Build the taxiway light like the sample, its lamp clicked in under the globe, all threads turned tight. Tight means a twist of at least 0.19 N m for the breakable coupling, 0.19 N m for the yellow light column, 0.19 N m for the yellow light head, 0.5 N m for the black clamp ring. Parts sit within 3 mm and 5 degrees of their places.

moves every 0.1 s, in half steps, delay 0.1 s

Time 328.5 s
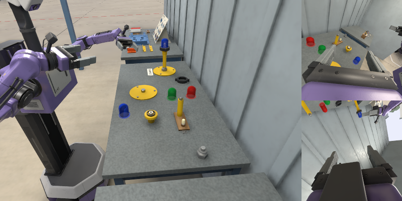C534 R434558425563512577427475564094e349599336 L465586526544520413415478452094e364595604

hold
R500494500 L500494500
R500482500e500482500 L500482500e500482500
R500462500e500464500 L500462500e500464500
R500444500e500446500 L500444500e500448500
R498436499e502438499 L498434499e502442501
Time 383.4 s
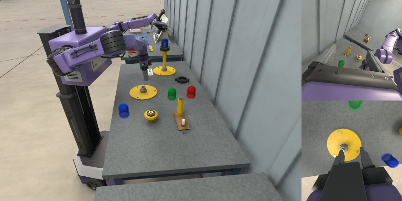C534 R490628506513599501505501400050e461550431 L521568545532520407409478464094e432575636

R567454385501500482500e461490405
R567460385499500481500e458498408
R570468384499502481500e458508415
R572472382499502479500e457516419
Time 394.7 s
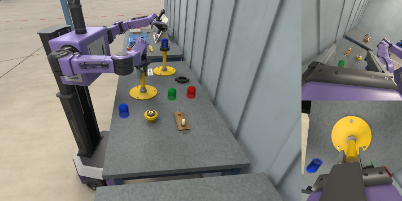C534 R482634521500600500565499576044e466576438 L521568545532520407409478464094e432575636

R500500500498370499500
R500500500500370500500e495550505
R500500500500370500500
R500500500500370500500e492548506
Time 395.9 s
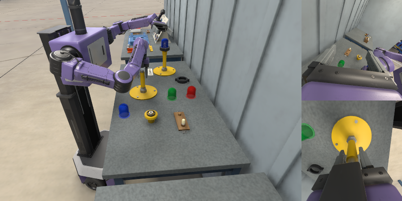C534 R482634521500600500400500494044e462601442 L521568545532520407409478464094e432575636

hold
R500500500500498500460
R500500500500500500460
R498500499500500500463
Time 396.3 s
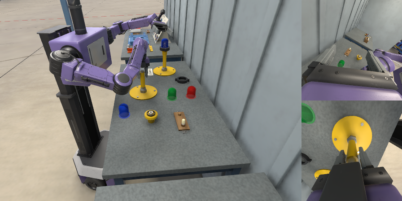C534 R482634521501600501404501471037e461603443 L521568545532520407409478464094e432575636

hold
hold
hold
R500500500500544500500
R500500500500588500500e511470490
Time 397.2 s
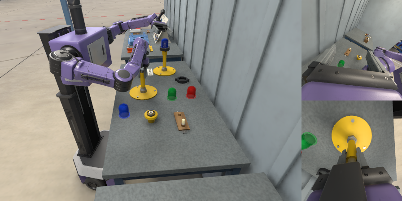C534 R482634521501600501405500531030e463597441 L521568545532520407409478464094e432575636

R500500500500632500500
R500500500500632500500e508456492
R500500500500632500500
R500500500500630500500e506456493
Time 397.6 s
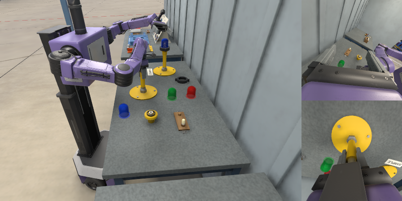C534 R482634521501600500455500589030e465589439 L521568545532520407409478464094e432575636

R500500500502630501500
R500500500502632501500e503458495
R500500500502632501500
R500500500502632501500e500456500
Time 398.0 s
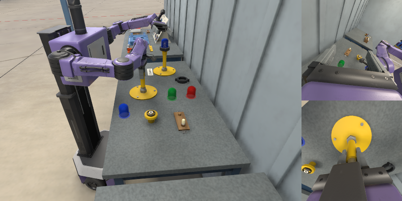C534 R482634521501600500531500595030e466580438 L521568545532520407409478464094e432575636

R500500500502632501500
R500500500502632501500e499454504
R500500500500632500500e498454508
R500500500500630500500
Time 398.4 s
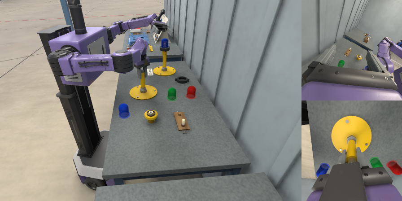C534 R482634521500600500590500544030e466572439 L521568545532520407409478464094e432575636

R500500500500630500500e495452505
R500500500501630498500
R500500500501632498500e491450510
R500500500500632500500
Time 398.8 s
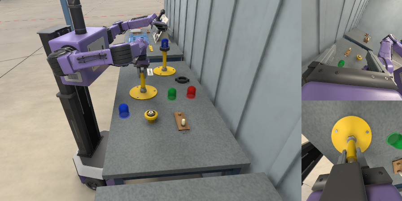C534 R482634521500600500595500467030e465563440 L521568545532520407409478464094e432575636

R500500500500632500500e488450515
R500500500501630498500
R500500500501632498500e485452519
R500500500500632500500
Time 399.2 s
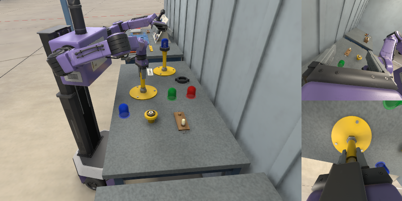C534 R482634521500600500543500410030e463554443 L521568545532520407409478464094e432575636

R500500500500632500500e479450525
R500500500501630498500e476448529
R500500500501630498500
R501500498500630500500e472450534
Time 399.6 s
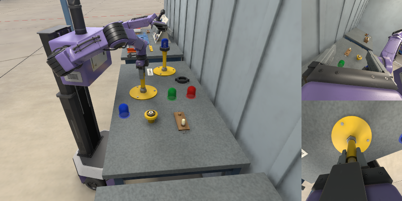C534 R482634521500600500466500406030e460545447 L521568545532520407409478464094e432575636

R501500498500632500500e470452538
R501500498501626498500
R501500498499592498500
R501500498498552499514e485484517
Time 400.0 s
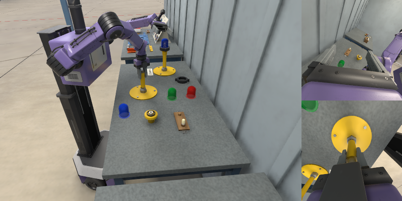C534 R482634521500600501409500458030e455537453 L521568545532520407409478464094e432575636

hold
hold
R502498501501500498500
hold
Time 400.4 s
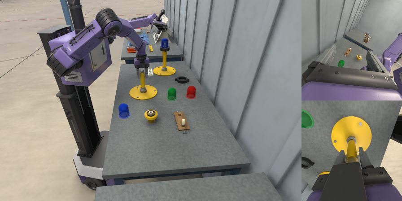C534 R482634521500600500402500479044e453535456 L521568545532520407409478464094e432575636

hold
hold
hold
R498500499500456500500
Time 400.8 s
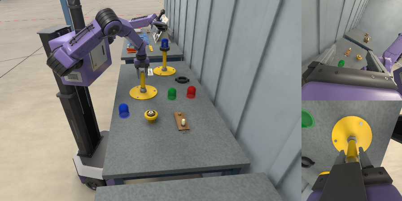C534 R482634521501600500402501479044e453535456 L521568545532520407409478464094e432575636

R498500499500410500500e524530471
R498500499500376500500
R501500498500368500500e535552460
R502500499498368499500
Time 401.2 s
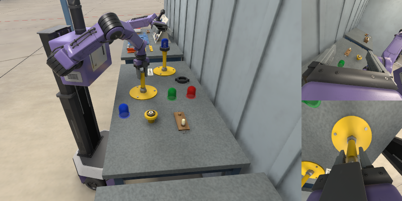C534 R482634521500600500425501434044e456539452 L521568545532520407409478464094e432575636

R500500500498366499500e529556466
R500502500498366499500
R500500500500366500500e525558469
R501500498500368500500
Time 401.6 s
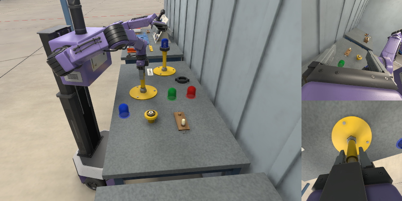C534 R482634521501600500496500400044e461548446 L521568545532520407409478464094e432575636

R500500500500368500500e519558476
R500502500498368499500
R500500500498366499500e514558487
R500500500498366499500
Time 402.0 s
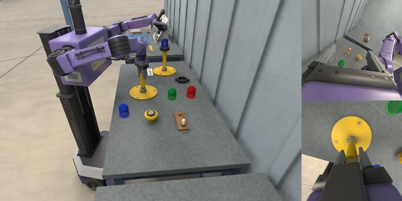C534 R482634521501600500569500427044e464557442 L521568545532520407409478464094e432575636

R498500499500366500500e509556488
R500500500500366500500e507554489
R500500500500368500500
R500500500500368500500e504554493
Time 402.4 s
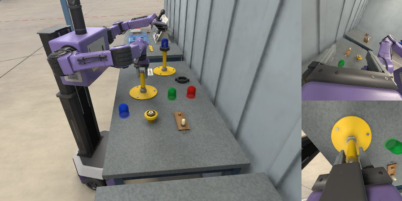C534 R482634521500600500600500500044e466566439 L521568545532520407409478464094e432575636

R498500499498366499500
R498502499498366499500e501556498
R500500500498366499500
R500500500500368500500e498556501
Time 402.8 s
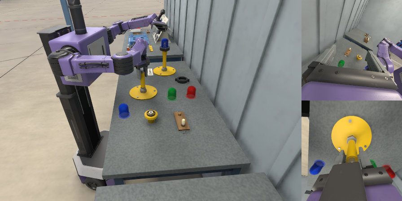C534 R482634521500600500570500572044e466575439 L521568545532520407409478464094e432575636

R500500500500366500500
R500500500500366500500e495552503
R500500500500366500500
R500500500500368500500e492550506
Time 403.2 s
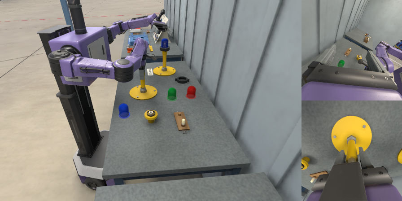C534 R482634521500600500497500600044e466584439 L521568545532520407409478464094e432575636

R500500500500368500500
R498500499500366500500e490550508
R500500500501366498500
R500500500500366500500e487550511
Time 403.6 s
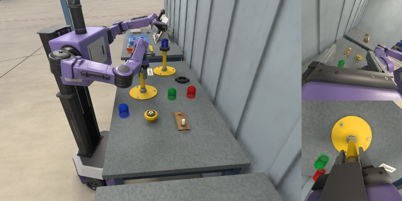C534 R482634521500600500426500567044e464592440 L521568545532520407409478464094e432575636

R500500500500368500500
R498502499498366499500e483548516
R500500500498374499500
R500500500500410500500
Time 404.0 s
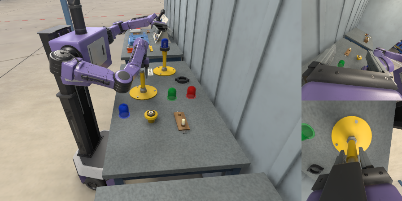C534 R482634521500600500400500493044e462600442 L521568545532520407409478464094e432575636

hold
hold
R500500500500498500460
R500500500500500500460
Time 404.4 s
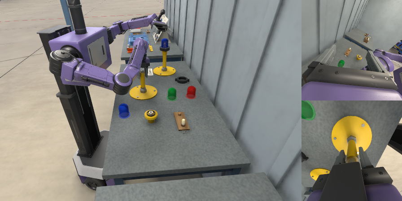C534 R482634521500600500407500464044e461603443 L521568545532520407409478464094e432575636

R500500500500500500467
R500500500
hold
hold
R500500500500544500500e505490497
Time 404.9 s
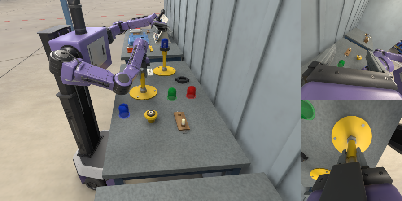C534 R482634521500600500407500464030e461603443 L521568545532520407409478464094e432575636

R500500500500588500500
R500500500500622500500e514462487
R500500500500630500500
R500500500500632500500e513458489
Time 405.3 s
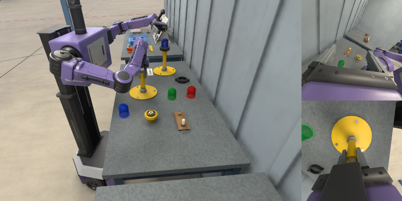C534 R482634521500600500401500513030e462600442 L521568545532520407409478464094e432575636

R500500500500632500500
R500500500500630500500e511458490
R500500500500630500500
R500500500500632500500e507460496
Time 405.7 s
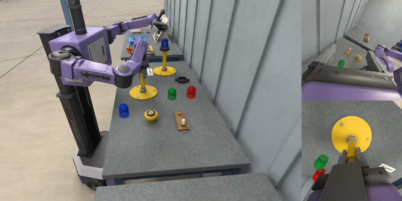C534 R482634521500600500440500580030e464592440 L521568545532520407409478464094e432575636

R500500500500632500500
R500500500500632500500e505456495
R500500500500630500500
R500500500500630500500e503456497
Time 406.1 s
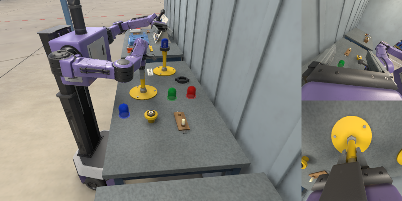C534 R482634521500600500515500599030e466584439 L521568545532520407409478464094e432575636

R500500500500630500500
R500500500500632500500e501458498
R500500500500632500500
R500500500500632500500e498452506
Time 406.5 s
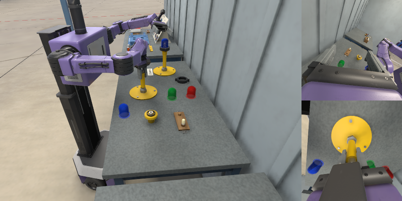C534 R482634521500600500580500559030e466575439 L521568545532520407409478464094e432575636

R500500500501630498500
R500500500501630498500e496456507
R500500500501630498500
R500500500501632498500e492452506
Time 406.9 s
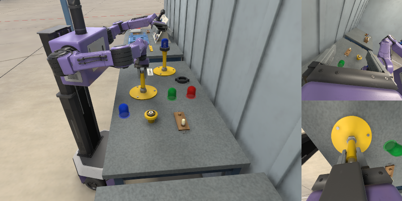C534 R482635521500600500599500485030e466567440 L521568545532520407409478464094e432575636

R500500500501632498500
R500500500500632500500e489450512
R500500500500630500500
R500500500501630498500e485448519
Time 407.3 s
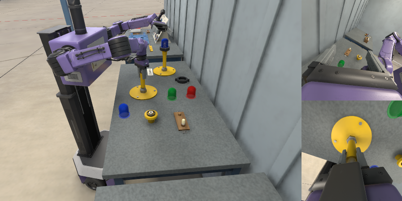C534 R482635521500600500559500419030e464558442 L521568545532520407409478464094e432575636

R500500500501630498500
R500500500501632498500e482450522
R500500500500632500500
R500500500500632500500e476452527
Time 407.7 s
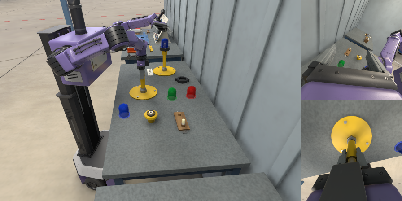C534 R482635521500600500484500401030e461549446 L521568545532520407409478464094e432575636

R500500500501630498500
R500500500501630498500e471452534
R500500500500624500500
R501500498500592500500
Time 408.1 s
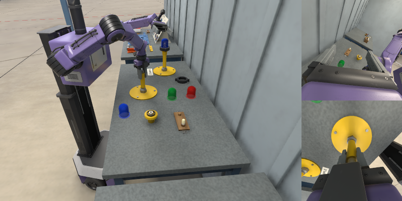C534 R482635521500600500419500442030e457540451 L521568545532520407409478464094e432575636

R501500498500552500514
hold
hold
hold
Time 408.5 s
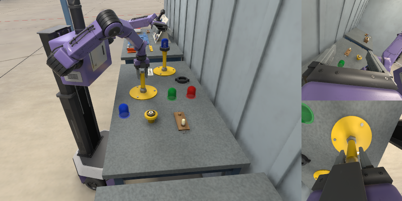C534 R482635521500600501404500471044e454536455 L521568545532520407409478464094e432575636

R500498500499500498500
hold
hold
R500500500
hold
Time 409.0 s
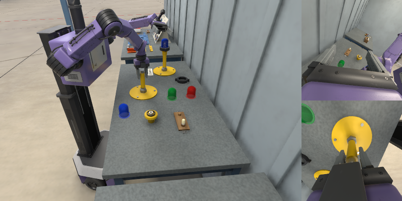C534 R482635521501600500404501471044e453535455 L521568545532520407409478464094e432575636

hold
R500500500499456502500e518522480
R500500500499412502500
R500500500499378502500e533548459
R501500498500370500500
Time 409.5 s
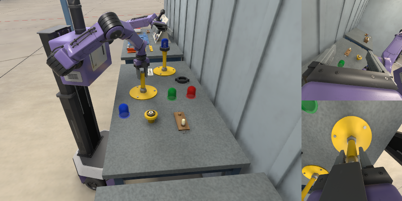C534 R482635521500600500418500443044e456538453 L521568545532520407409478464094e432575636

R500500500500368500500e528552464
R500500500500368500500
R500500500500370500500e525556469
R500500500500370500500
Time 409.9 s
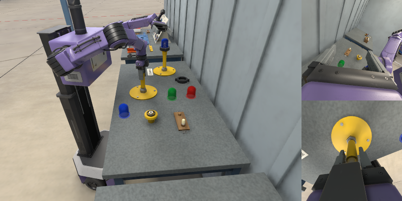C534 R482635521500600500483500401044e460547447 L521568545532520407409478464094e432575636

R500500500500370500500e519556476
R500500500500368500500
R500500500500368500500e515556483
R500500500498368499500e512556485
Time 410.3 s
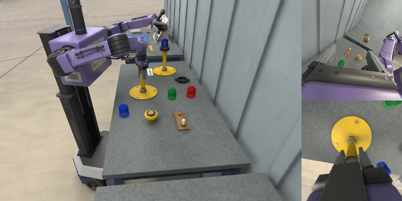C534 R482635521500600500558500418044e464556442 L521568545532520407409478464094e432575636

R498502499498370499500
R498502499500370500500e507552487
R500500500500370500500e505552487
R500500500500368500500
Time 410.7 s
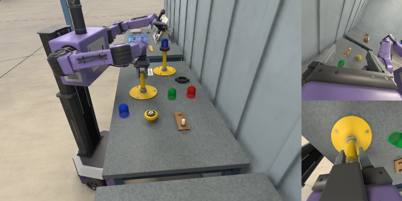C534 R482635521500600500599500484044e465565440 L521568545532520407409478464094e432575636

R500500500500368500500e503552495
R500500500500368500500
R500500500500370500500e501550498
R500500500499370498500e499548498
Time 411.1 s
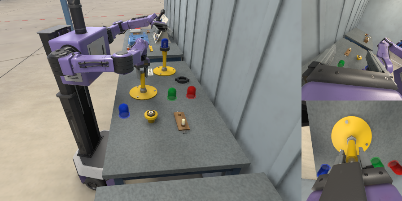C534 R482635521500600500581500559044e466574439 L521568545532520407409478464094e432575636

R498500499501370498500
R500500500500368500500e496550501
R500500500500368500500
R500500500498368499500e494550509
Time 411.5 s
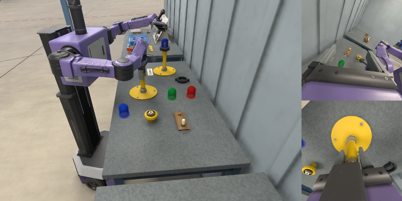C534 R482635521500600500515500599044e466582438 L521568545532520407409478464094e432575636

R500500500499368498500
R498500499500368500500e491550510
R500500500500370500500
R498500499500370500500e488548507
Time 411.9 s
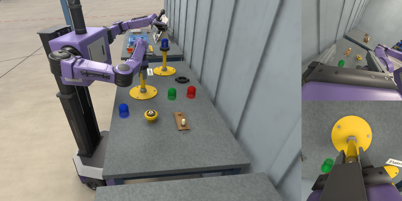C534 R482635521500600500440500580044e465590439 L521568545532520407409478464094e432575636

R500502500500370500500
R500500500500368500500e486548515
R500500500498368499500
R500500500498376499500e483546516
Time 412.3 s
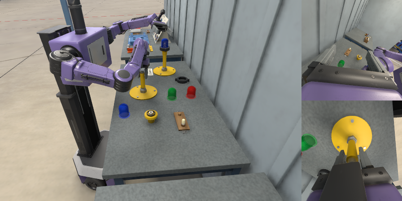C534 R482635521500600500401500514044e463598441 L521568545532520407409478464094e432575636

R498500499500412500500
hold
hold
R500500500500498500460
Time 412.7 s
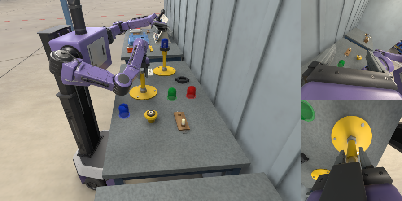C534 R482635521500600500406500466044e460604443 L521568545532520407409478464094e432575636

R500500500500500500460
R500500500500500500470
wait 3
R500500500500546500500
R500500500500592500500e511470488
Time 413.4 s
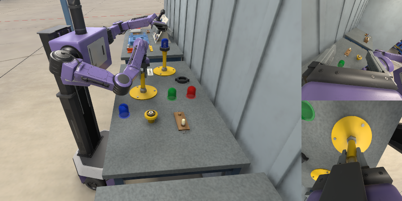C534 R482635521500600500406500465030e460604443 L521568545532520407409478464094e432575636

R500500500500626500500
R500500500500634500500e514456485
R500500500500634500500
R500500500500636500500e512456487
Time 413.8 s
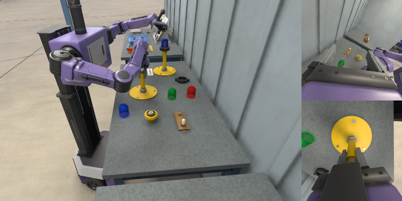C534 R482635521500600500404500527030e463598441 L521568545532520407409478464094e432575636

R500500500500636500500
R500500500500636500500e510456494
R500500500500636500500
R500500500500634500500e507456498 L500500500
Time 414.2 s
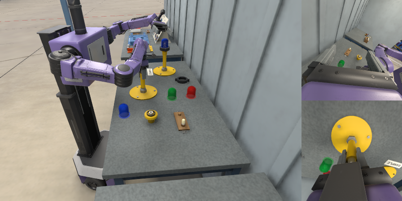C534 R482635521500600500453500589030e465589439 L521568545532520407409478464094e432575636

R500500500500634500500
R500500500500636500500e504456499
R500500500500636500500
R500500500500636500500e502456501
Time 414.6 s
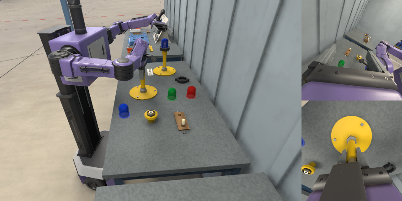C534 R482635521500600500532500595030e466581438 L521568545532520407409478464094e432575636

R500500500500636500500
R500500500500636500500e499452504
R500500500500636500500e498454501
R500500500501634498500
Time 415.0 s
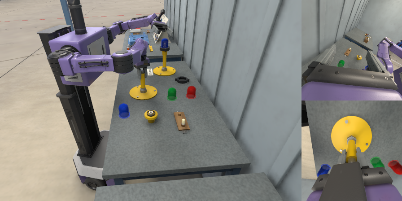C534 R482635521500600500591500541030e466572439 L521568545532520407409478464094e432575636

R500500500501634498500e495450505
R500500500501634498500
R500500500501636498500e491448510
R500500500500636500500
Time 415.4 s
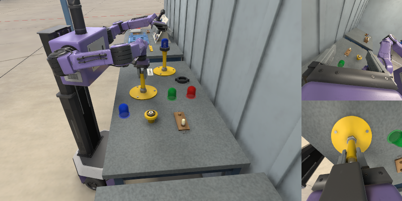C534 R482635521500600500593500462030e465564440 L521568545532520407409478464094e432575636

R500500500501636498500e488448515
R500500500501636498500
R500500500501636498500e484450521
R500500500501634498500
